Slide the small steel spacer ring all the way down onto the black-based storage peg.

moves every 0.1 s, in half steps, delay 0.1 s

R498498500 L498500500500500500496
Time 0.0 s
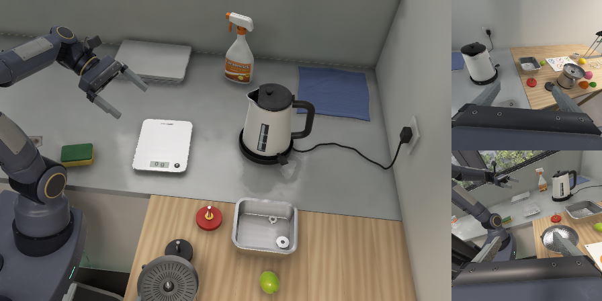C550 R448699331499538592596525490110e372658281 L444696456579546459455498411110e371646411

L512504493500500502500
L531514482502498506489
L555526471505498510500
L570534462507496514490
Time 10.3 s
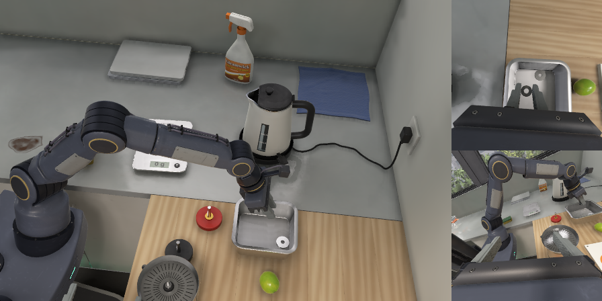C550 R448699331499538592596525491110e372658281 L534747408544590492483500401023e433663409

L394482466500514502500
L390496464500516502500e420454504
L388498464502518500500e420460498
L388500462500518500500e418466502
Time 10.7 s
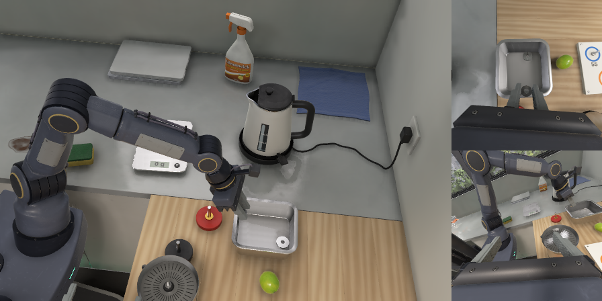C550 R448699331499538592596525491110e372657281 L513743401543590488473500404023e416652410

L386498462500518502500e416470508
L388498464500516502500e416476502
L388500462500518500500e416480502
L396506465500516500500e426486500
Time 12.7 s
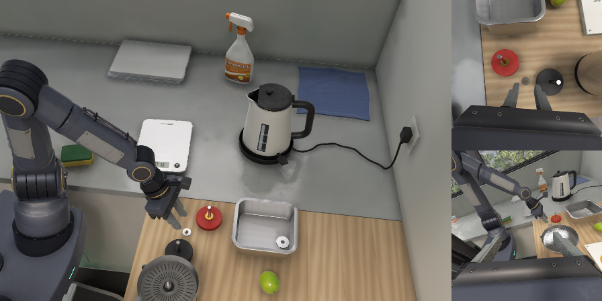C550 R448699330499538592596525490110e372658281 L476759404537592488470499405033e401647413

L506520498
L502508498
hold
hold
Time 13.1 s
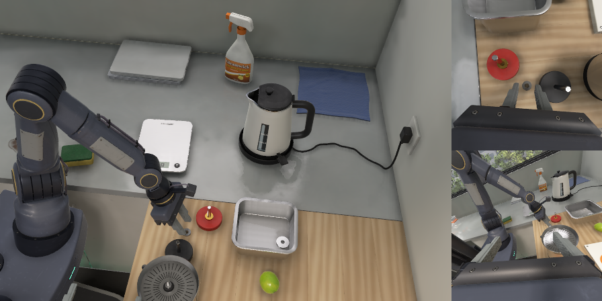C550 R448699330499538592596525490110e372658281 L478765404537592488470500405033e408649413

hold
L504508500502500498500
L508518500
L510524499
L508520500
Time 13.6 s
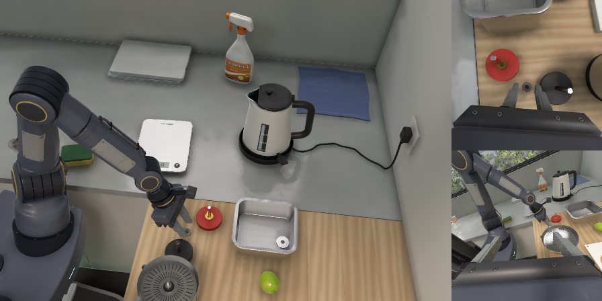C550 R448699330499538592596525490110e372658281 L479767404538592489470501405033e411650412

L504512500
L502508500
hold
hold
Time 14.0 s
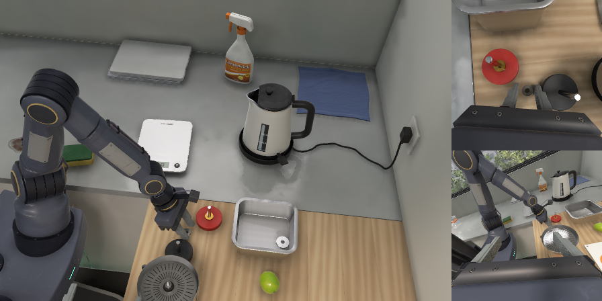C550 R448699330499538592596525490110e372658281 L481770403538592489470501405033e414651412

hold
L498498500500500500467
hold
hold
hold
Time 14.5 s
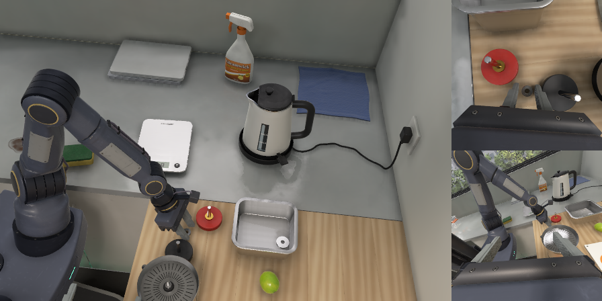C550 R448699330499538592596525490110e372658281 L481770403538592489470501405026e414651412

hold
hold
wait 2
L496470502
L496438502
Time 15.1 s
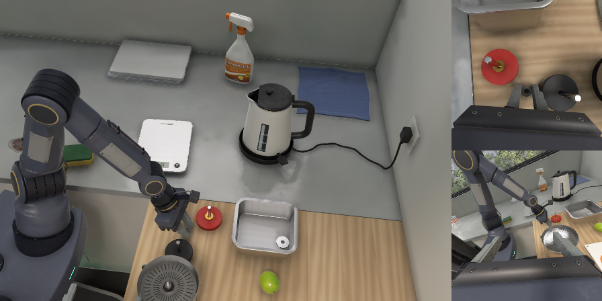C550 R448699330499538592596525490110e372658281 L481768404538592489470501405023e412651412

L494412496
L492406492500502500500e422480496
L489422479500510500500e438486507
L486444463500520500500e457492512
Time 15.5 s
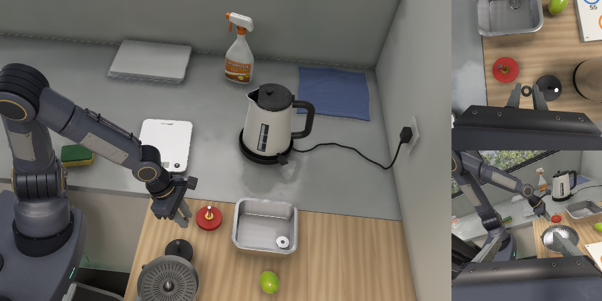C550 R448699330499538593596525491110e372657281 L479751402538592487467500406023e397647412

L481466447500530500500e475496515
L479484441500534500500e491498515
L481500447500528500500e502500506
L486510461500516500500e508502496
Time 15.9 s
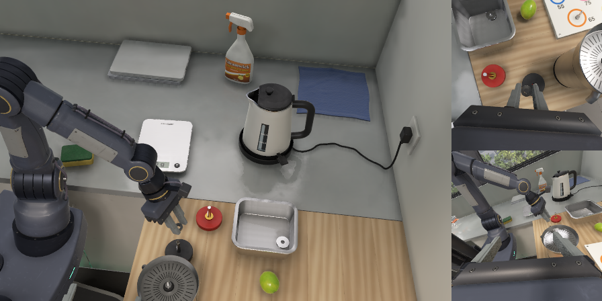C550 R448699330499538592596525491110e372658281 L476747391534592480448501414023e394646414

L491514478e510502493
L496510492
hold
L498502502
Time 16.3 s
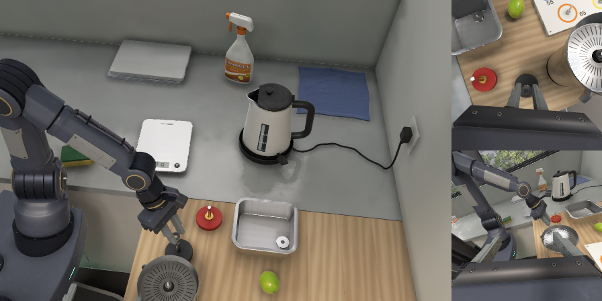C550 R448699330499538592596525490110e372658281 L475749387534592479446501416023e395646413

hold
hold
hold
L504506498
L508514494
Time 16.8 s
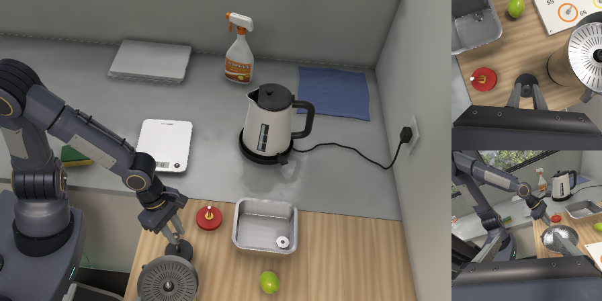C550 R448699330499538592596525490110e372658281 L475750387534592479446501416023e396646412

L506518494
L500514498
L498512502
L498510502
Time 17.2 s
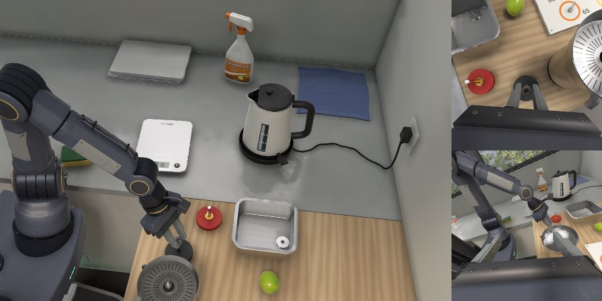C550 R448699330499538592596525490110e372658281 L476753386534592479446501416023e399647411

L498512502
L498516502
L498524502
L496528502
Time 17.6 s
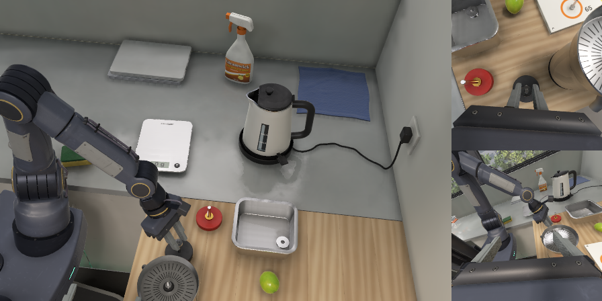C550 R448699330499538592596525490110e372658281 L476757386534592479446501416023e402648410

L498532502
L498534502
L498532502
L496524502
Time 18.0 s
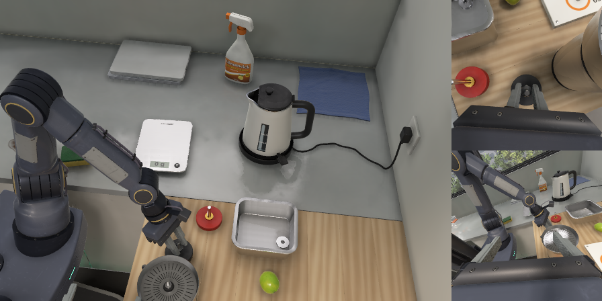C550 R448699330499538592596525490110e372658281 L476764386533592479446501416023e407649409

L498516502
L498510502
L498504502
hold
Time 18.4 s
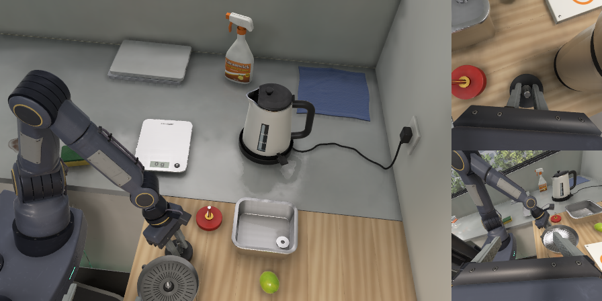C550 R448699330499538592596525490110e372657281 L476766386534592479446501416023e410650410

hold
L498502502500500500513
hold
hold
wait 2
